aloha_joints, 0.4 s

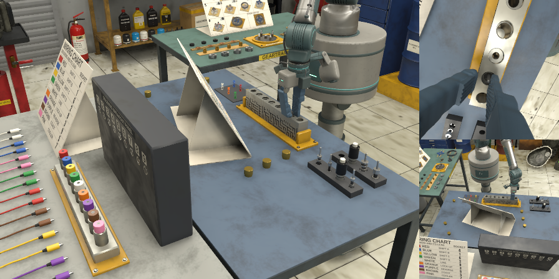R joints -36 48 94 0 39 -55, 510 342 92, -1 -1 -100, -100 -1 1, 20. Torso joints 305. Base. Camera 1341 1334 726, -40 -77 -50, -88 48 -2
[-0.621, 0.838, 1.640, -0.006, 0.679, -0.953, 0.22, 0.305, 0.000, 0.000, 0.000]

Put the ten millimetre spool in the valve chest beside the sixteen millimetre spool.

[-0.626, 0.821, 1.652, -0.007, 0.685, -0.949, 0.22, 0.305, 0.000, 0.000, 0.000]
